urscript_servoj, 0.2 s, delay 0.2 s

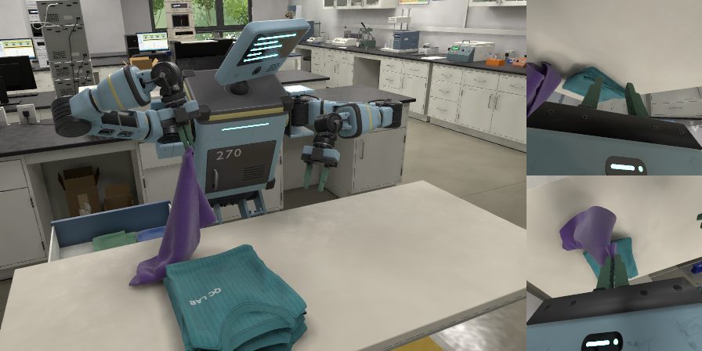R joints 152 64 -84 129 121 -95 70, 351 -236 1155, 18 18 -97, -2 98 18, 4. L joints 116 58 -85 138 75 -64 35, 422 131 991, 36 -44 -82, 76 65 -1, 40. Torso joints 410. Base. Camera 1495 -445 1516, -87 33 -37, 37 93 -3
servoj([2.6449, 1.1173, -1.4664, 2.2485, 2.1052, -1.6548, 1.2248]) # right
rq_move(245) # right
servoj([2.0269, 1.0113, -1.4842, 2.4086, 1.3115, -1.1115, 0.6036]) # left
rq_move(162) # left
set_torso([0.410])
set_base([0.000, 0.000, 0.0000])

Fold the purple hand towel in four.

servoj([2.6860, 1.0870, -1.3820, 2.2197, 2.0852, -1.6671, 1.2301]) # right
rq_move(249) # right
servoj([1.9758, 1.0577, -1.4718, 2.3734, 1.3822, -0.9722, 0.3889]) # left
rq_move(116) # left
set_base([0.000, 0.000, -0.0002])
